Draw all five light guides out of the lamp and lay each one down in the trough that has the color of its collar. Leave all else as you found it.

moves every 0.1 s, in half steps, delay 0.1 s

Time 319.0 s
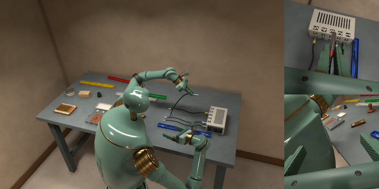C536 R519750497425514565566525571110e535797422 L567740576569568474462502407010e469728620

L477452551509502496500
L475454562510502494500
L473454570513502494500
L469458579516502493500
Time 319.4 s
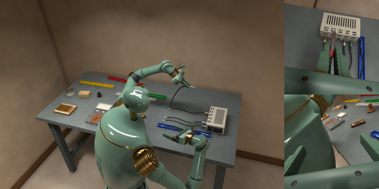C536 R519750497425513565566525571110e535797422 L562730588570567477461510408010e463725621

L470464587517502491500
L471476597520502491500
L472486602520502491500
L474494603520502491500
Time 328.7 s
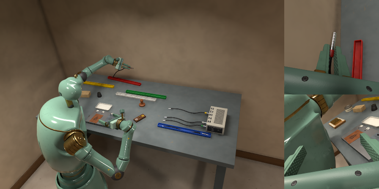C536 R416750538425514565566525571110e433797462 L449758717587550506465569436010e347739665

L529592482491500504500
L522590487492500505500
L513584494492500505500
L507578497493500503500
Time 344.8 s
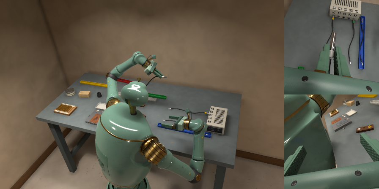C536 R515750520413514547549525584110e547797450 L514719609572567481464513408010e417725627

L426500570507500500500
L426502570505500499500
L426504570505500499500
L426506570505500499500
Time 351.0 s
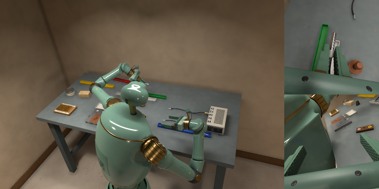C536 R515750520413514547549525584110e548797450 L483760648572568483463516408010e385739615

L523590488485500505500
L516584493488498505500
L509578496491500504500
L505574499491500504500
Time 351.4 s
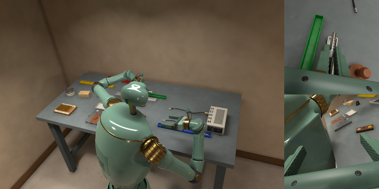C536 R515750520413514547549525584110e548797450 L488779646569568476463505407010e389739618

L503562499493500503500
L501546498496500502500
L500522500
hold
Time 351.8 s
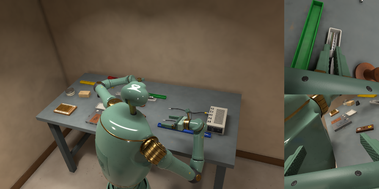C536 R515750520413514547549525584110e548797450 L488791646568568473462500407010e393740620

L498500499
hold
L498498499500500500510
L500498500500500500508
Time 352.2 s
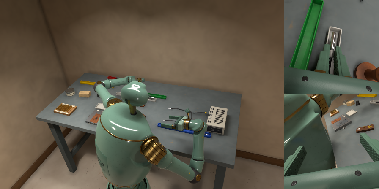C536 R515750520413514547549525584110e547797450 L488792646568568473462501407010e393740620

hold
hold
hold
hold
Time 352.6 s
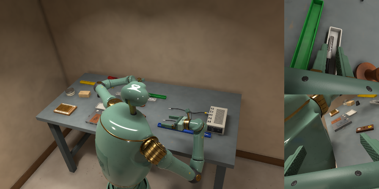C536 R515750520413514547549525584110e547797450 L488792646568568473462501407018e393740620

hold
hold
L509482489500500500503
L520462477500500500508
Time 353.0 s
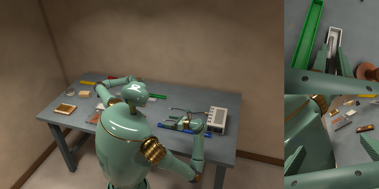C536 R515750520413514547549525584110e547797450 L489791646568569473462500407020e393740620

L535450460
L550448444
L564460431
L571478424
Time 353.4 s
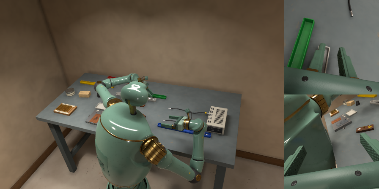C536 R515750520413514547549525584110e547797450 L497781636568569473463501407026e394739621

L576492419
L576496419498498499500e553494524
L575498417
L574496418
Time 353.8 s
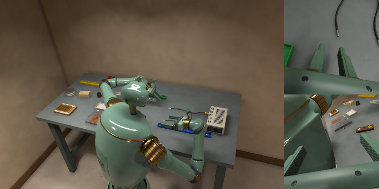C536 R515750520413514547549525584110e547797450 L514780620568568473463500407026e403739625

L574500418
L576498419
L576498419e588488513
L577498418e598484507
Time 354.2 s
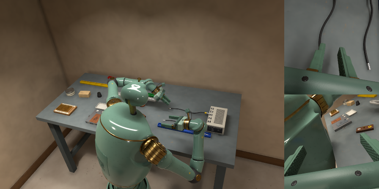C536 R515750520413514547549525584110e547797450 L530780602568568473463500407026e419738629

L576498419
L576500419
L575498421
L576498419
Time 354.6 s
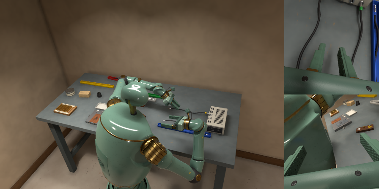C536 R515750520413514547549525584110e548797450 L547779585568568472463499407026e441735629

L575500421
L575500421e602494461
L576502422
L578504420
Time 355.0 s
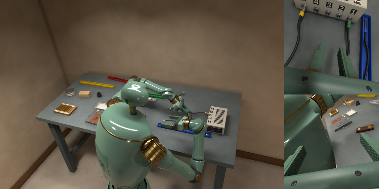C536 R515750520413514547549525584110e548797450 L563779568568568472463499407026e463735623

L573510425
L567514430
L552512447
L536508463
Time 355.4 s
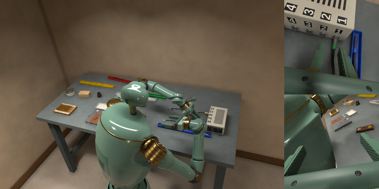C536 R515750520413514547549525584110e548797450 L578782552568568472463499407026e482737612

L517504482
hold
hold
hold
hold
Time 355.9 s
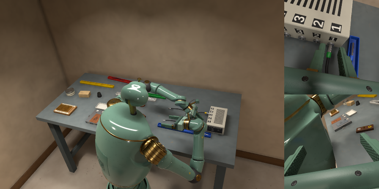C536 R515750520413514547549525584110e548797450 L582783548568568473463499407026e487738607

hold
L499500502
hold
L499498502
hold
L500498500
L501502498
L503518495
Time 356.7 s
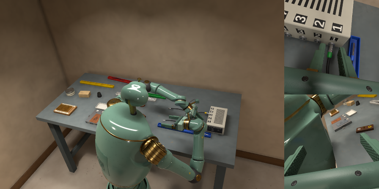C536 R515750520413514547549525584110e548797450 L582783549568568473463499407026e487738607

L507534492502500501500e508512491
L507540492e509516489
L503538495e507520492
L501528498
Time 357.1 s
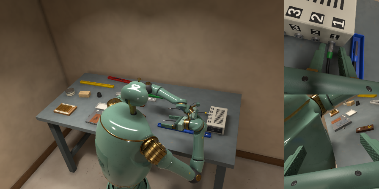C536 R515750520413514547549525584110e547797450 L583790548568569473463500407026e488740605

L498518499
L498508499
hold
hold
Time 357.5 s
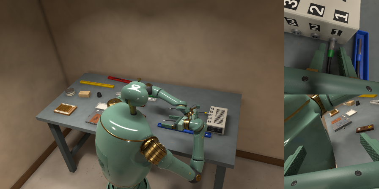C536 R515750520413514547549525584110e548797450 L583793548568568473463500407026e489743605

L498498499500500500474
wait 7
L499498497
hold
hold
L493498500
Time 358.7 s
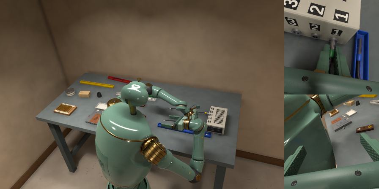C536 R515750520413514547549525584110e548797450 L583793548568569473463500407010e489743605

L485498502
L473498507
L465498512
L462498513
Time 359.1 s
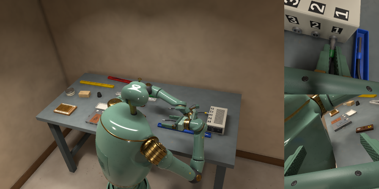C536 R515750520413513547549525584110e548797450 L582793548568568473463500407011e487743607

L465494512
L473474510
L479450508
L479424508e482448515
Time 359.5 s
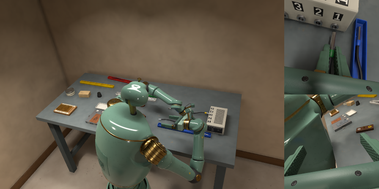C536 R515750520413513547549525584110e547797450 L574791551568568473463500407010e482742611

L476408509e477438515
L473400510e473436514
L473398510
L476402509
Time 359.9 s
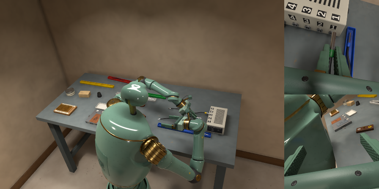C536 R515750520413513547549525584110e547797450 L569773553568568473463500407010e477730615

L476408509
L479416508
L480428507
L483442506
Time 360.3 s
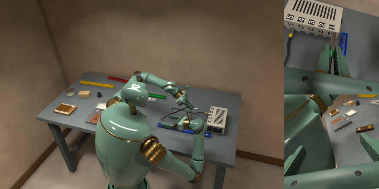C536 R515750520413513547549525584110e547797450 L564754555568568473463500407010e472720616

L483448509
L481452517
L477454523503500499500
L471456529
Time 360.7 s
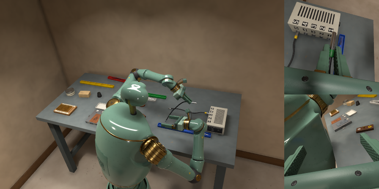C536 R515750520413513547549525584110e547797450 L561743557568568473463500407010e467715617

L467456536503500499500
L462456545503500499500e448486518
L457456553503500499500e440486518
L452456562504500498500
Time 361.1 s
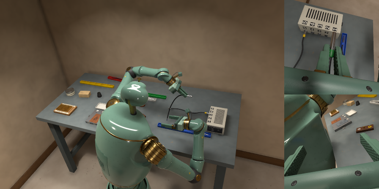C536 R515750520413513547549525584110e547797450 L554733565569568474463502407010e459712620

L447456566505500499500
L442458575505500499500
L439460583505500499500
L436468588505500499500
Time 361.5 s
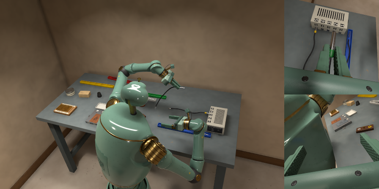C536 R515750520413513547549525584110e547797450 L543724579570568477463506407010e444712624

L439476587507500500500
L442486586507500500500
L442494589508500498500
L443498587507500497500
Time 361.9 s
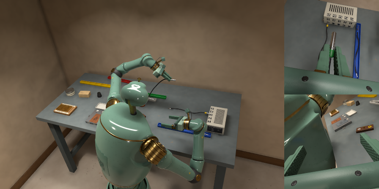C536 R515750520413513547549525584110e547797450 L529719598571568480463511408010e429716627

L443500587505500499500
L443500587505498499500
L446500587508498498500e450516494
L446502587508500498500
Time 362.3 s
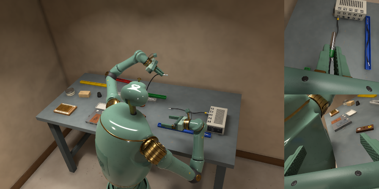C536 R515750520413514547549525584110e547797450 L517719616572567482464515408010e417722627

L444506586505500499500
L444510586505500499500
L447512582505500499500
L450516577505500499500
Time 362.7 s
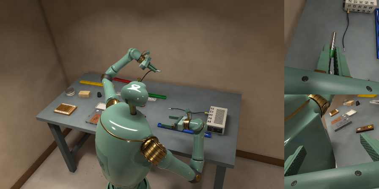C536 R515750520413514547549525584110e547797450 L505720635574566485464520409010e408726625

L454520570505498499500
L459520564505498499500
L465520556505500499500
L470520547505500499500
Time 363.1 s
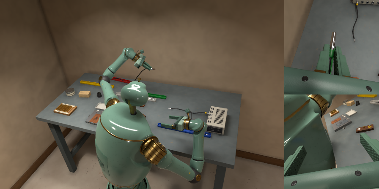C536 R515750520413514547549525584110e547797450 L495724650575565488464524410010e404729624

L475516539
L479512532
L484510523503500499500
L488506516
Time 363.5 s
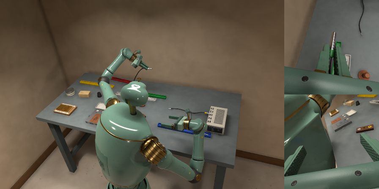C536 R515750520413514547549525584110e547797450 L490728659575565489464527410010e403731624

L492502509
hold
L498500499
hold
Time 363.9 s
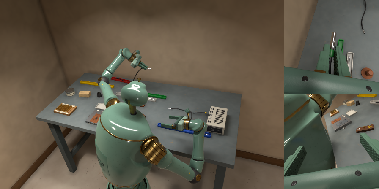C536 R515750520413514547549525584110e547797450 L488729662575565490465528411010e402731624

hold
hold
hold
hold
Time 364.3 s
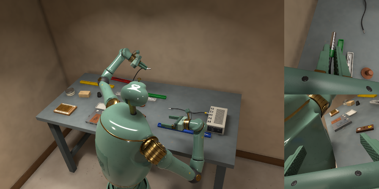C536 R515750520413514547549525584110e547797450 L488729662575565490465528411010e402731624

hold
hold
hold
hold
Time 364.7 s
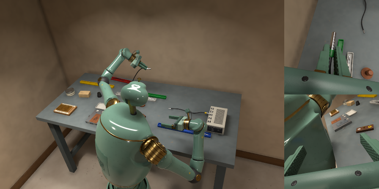C536 R515750520413514547549525584110e547797450 L488729662575565490465528411010e402731624

hold
hold
L508506507
L513514513501500503500
L510522511
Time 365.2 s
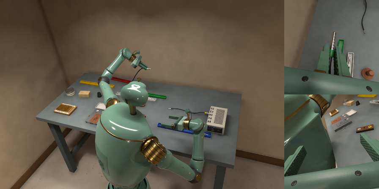C536 R515750520413514547549525584110e547797450 L489730662575565490464528411010e403731624

L502526504
L498528499
L498528499
L507532492
